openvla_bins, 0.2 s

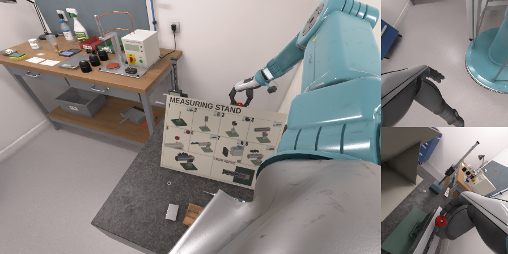R 222 -104 769, 1 71 71, -90 -31 32, 30, tips 15 24 125, 21 68 126, 4 69 125. L -198 874 392, 35 85 40, 66 8 -75, 96, tips 15 12 123, 21 -106 124, 4 -106 125. Base. Head -48 45. Camera 1477, 0 -71 -71

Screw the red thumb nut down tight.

128 127 129 130 161 160 68 129 134 127 128 127 127 128 129 127 128 128 128 128 128 128 255 128 128 128 128 128 128 128 128 128 128 128 128 128 128
